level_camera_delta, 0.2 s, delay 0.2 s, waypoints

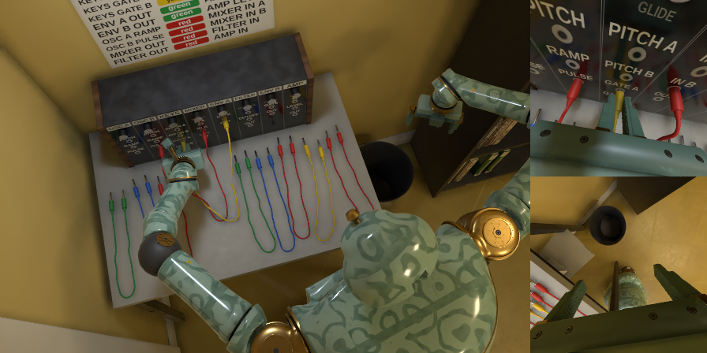R 403 1302 653, 1 100 0, 97 -1 -24, 110. L -318 1331 609, -17 65 74, 97 -2 24, 12. Base. Camera 2227, -5 93 36, 100 6 0

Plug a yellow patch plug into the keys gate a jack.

R499501501500499500500 L496500513501500500488 B500500500
